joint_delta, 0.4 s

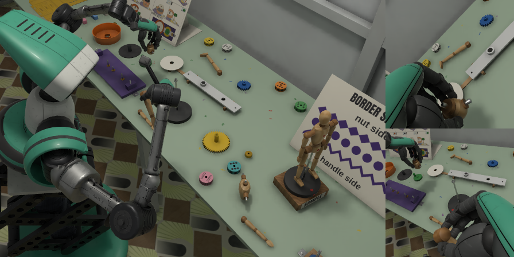R joints 100 60 -36 112 127 -89 50, 395 -121 316, -51 52 -69, 81 56 -18, 12, tips 15 31 125, 21 61 125, 4 56 125, -12 52 122, -27 54 109. L joints 120 74 -68 125 79 -97 57, 493 269 206, -1 1 -100, -99 -17 1, 24, tips 15 -26 124, 21 -65 126, 4 -65 126, -12 -59 122, -28 -60 109. Torso joints 106. Base. Camera 255 -995 1126, 21 64 -74, 95 -31 0

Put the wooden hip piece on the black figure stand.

R498501500501500501499488t500521493i499487495m500495498r500497499l500501500 L541275475407488467564485t502483496i500512497m500508496r500500500 B500500500
